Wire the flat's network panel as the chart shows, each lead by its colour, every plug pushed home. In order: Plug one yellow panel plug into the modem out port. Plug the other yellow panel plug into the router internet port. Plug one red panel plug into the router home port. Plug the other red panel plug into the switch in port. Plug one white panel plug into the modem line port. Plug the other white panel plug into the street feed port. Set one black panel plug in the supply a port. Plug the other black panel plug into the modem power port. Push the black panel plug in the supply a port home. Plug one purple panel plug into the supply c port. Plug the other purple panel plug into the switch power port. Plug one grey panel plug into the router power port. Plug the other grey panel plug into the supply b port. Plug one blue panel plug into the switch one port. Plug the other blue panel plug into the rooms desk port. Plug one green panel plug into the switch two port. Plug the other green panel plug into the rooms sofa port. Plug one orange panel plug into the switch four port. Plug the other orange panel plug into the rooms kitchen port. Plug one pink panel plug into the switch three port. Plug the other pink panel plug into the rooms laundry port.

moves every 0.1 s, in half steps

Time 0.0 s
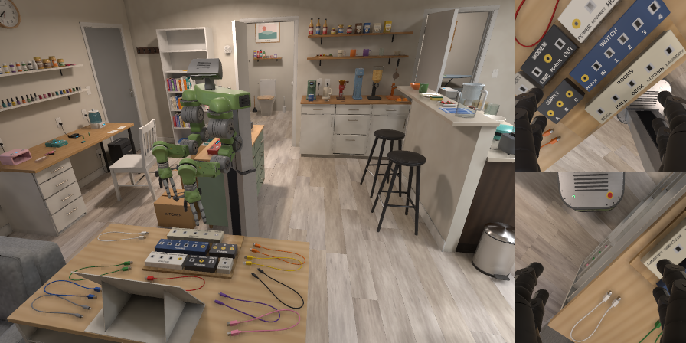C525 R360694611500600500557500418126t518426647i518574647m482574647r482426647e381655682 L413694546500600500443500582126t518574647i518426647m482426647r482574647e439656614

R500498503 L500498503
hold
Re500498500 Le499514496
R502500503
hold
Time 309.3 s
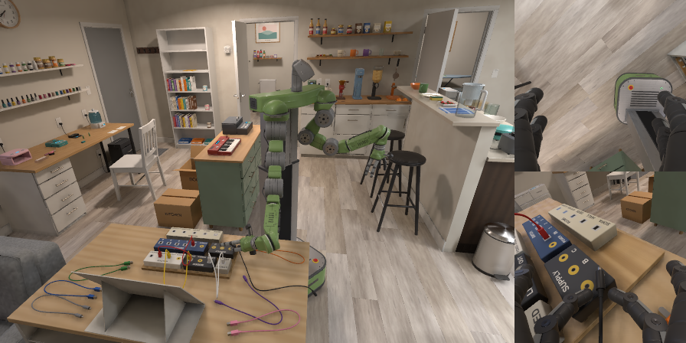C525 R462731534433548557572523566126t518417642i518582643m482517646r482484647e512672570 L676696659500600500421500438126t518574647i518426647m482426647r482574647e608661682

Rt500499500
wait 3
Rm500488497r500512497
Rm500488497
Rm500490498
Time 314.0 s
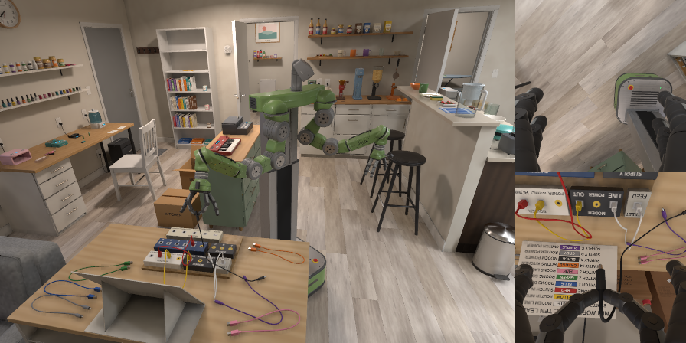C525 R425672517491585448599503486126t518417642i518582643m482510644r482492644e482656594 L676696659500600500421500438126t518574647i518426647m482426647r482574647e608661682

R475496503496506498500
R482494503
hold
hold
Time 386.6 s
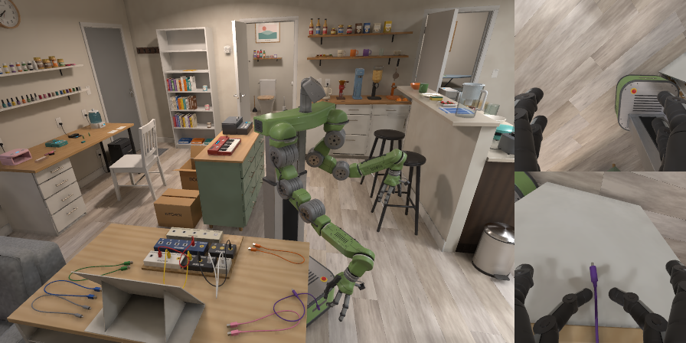C525 R567761472455589497507500400126t518417642i518582643m482518646r482482646e554686536 L682717614500600500421500439126t518574647i518426647m482426647r482574647e614682637

R490546514
R492536513
R494526509
R496512505
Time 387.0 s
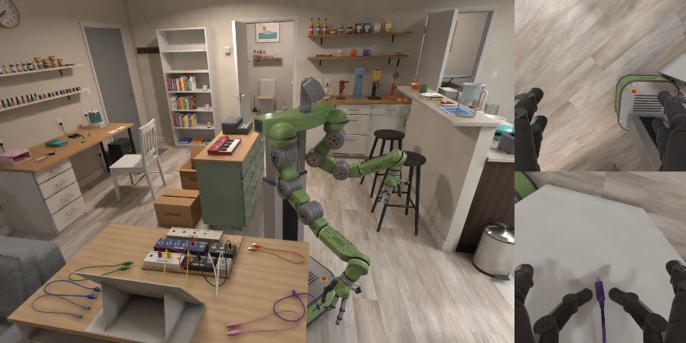C525 R566769474456590497507500400126t518417642i518582643m482518646r482482646e553689537 L682717614500600500421500439126t518574647i518426647m482426647r482574647e614682637

hold
R498498501
hold
R498498501500500497500
R496496501503500493500
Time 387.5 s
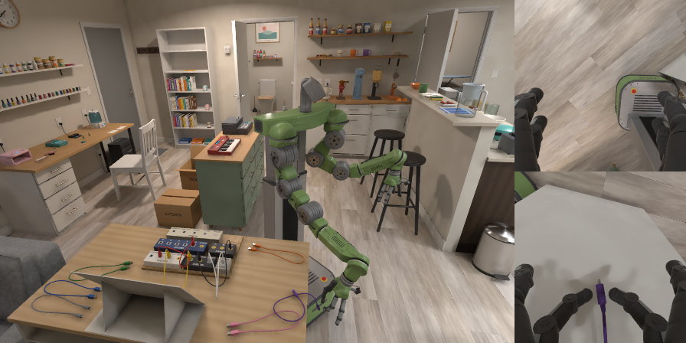C525 R566769474457590497507500400126t518417642i518582643m482518646r482482646e552689538 L682717614500600500421500439126t518574647i518426647m482426647r482574647e614682637

R492492499505500487500
R486490498509502479500
R485486496512502472500
R482486496512502469500
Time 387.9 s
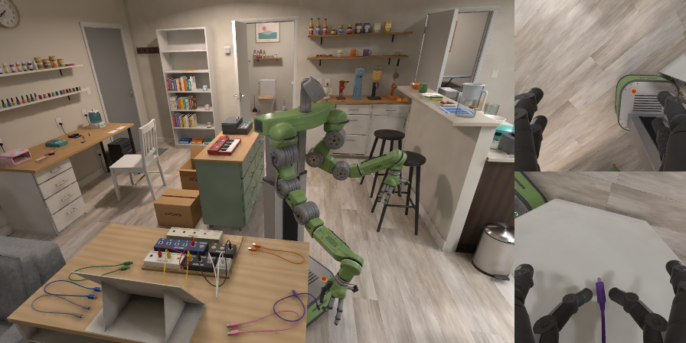C525 R564768474469595503507505400126t518417642i518582643m482518646r482482646e547690538 L682717614500600500421500439126t518574647i518426647m482426647r482574647e614682637

R482486496512502469500
R483488497512502469500
R483488497512502472500
R482496498509502481500
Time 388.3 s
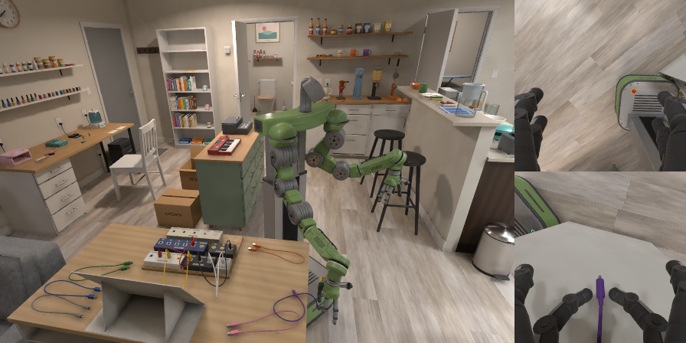C525 R562766473490599511507512401126t518417642i518582643m482518646r482482646e540689537 L682717614500600500421500439126t518574647i518426647m482426647r482574647e614682637

R480502500
R481506501
R487504502
hold
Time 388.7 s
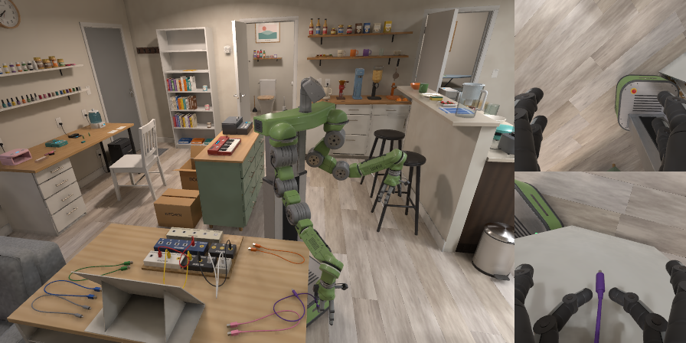C525 R558767473494599513507514401126t518417642i518582643m482518646r482482646e538689537 L682717614500600500421500439126t518574647i518426647m482426647r482574647e614682637

hold
R498498501
hold
Rm500491500r500509500
Rm500487498r500513498
hold
